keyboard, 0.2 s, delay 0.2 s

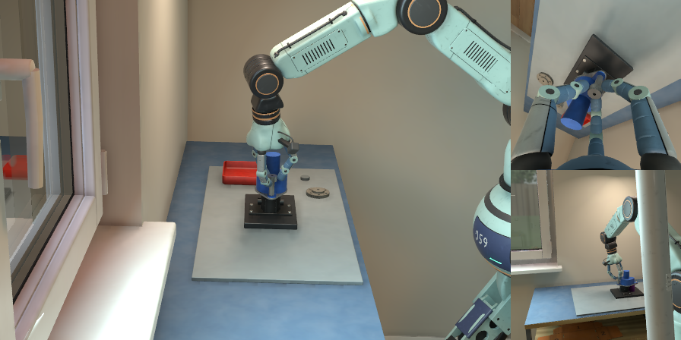R 55 657 1788, 11 97 24, -99 13 -9, 22, tips 0 -21 146, 16 9 146, -15 9 146. Base. Camera 781, 1 34 94, 100 -3 0

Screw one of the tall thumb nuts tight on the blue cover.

> d1 q24 x5 thumb 0 3 0 index -3 -1 0 middle 2 -2 0
